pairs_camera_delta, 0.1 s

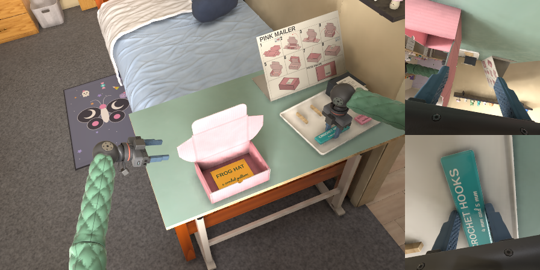R 540 -13 1413, 10 65 75, 49 63 -60, 39. L -151 55 1268, 87 -4 48, -38 -67 64, 70. Base. Camera 1129, -10 -65 -75

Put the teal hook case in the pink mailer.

R: position x=-1 y=-4 z=-5 rotation rx=+0.0 ry=-0.2 rz=+0.1 grip=-10 | L: position x=+0 y=+0 z=+0 | base forward=+0 left=+0 turn_left=+0.0
